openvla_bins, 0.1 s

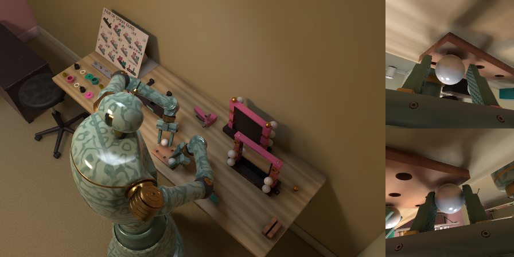R -108 172 1866, -65 46 61, 2 81 -59, 38. L -150 77 1937, -19 95 24, 95 24 -22, 53. Base. Camera 1641, -3 -59 -81

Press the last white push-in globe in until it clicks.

128 128 128 128 128 128 66 128 128 128 128 128 128 30 128 128 128
